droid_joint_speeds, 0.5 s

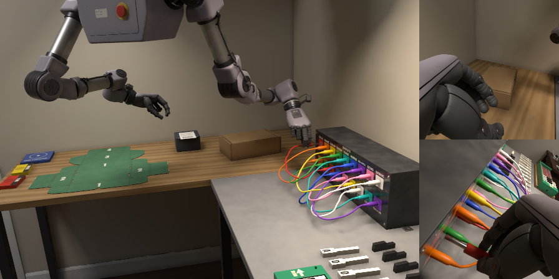R joints 22 3 55 -25 -102 140, 438 -405 138, 6 -8 -99, -76 -65 0, 6, tips 14 34 124, 21 56 125, 5 54 124, -12 43 56, -28 40 51. L joints -43 5 135 52 -46 -11, 258 131 253, 11 -66 -75, -97 8 -21, 22, tips 15 -28 124, 22 -65 125, 5 -66 125, -11 -40 66, -27 -38 59. Torso joints 685. Base. Camera -904 -868 596, 79 53 -29, 54 -84 -6

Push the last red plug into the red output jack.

[0.06, 0.03, -0.10, 0.02, 0.04, 0.00, 1.00, 0.000, 0.000, 0.000, 0.000, -0.002, -0.002, 0.000, 0.000, 0.000, 0.000, 0.000, 0.000, 0.000, 0.000, 0.000, 0.00, 0.00, 0.00, 0.00, 0.00, 0.00, 0.77, 0.000, 0.000, 0.000, 0.000, 0.000, 0.000, 0.000, 0.000, 0.000, 0.000, 0.000, 0.000, 0.000, 0.000, 0.000, 0.000, 0.000, 0.000, 0.000]
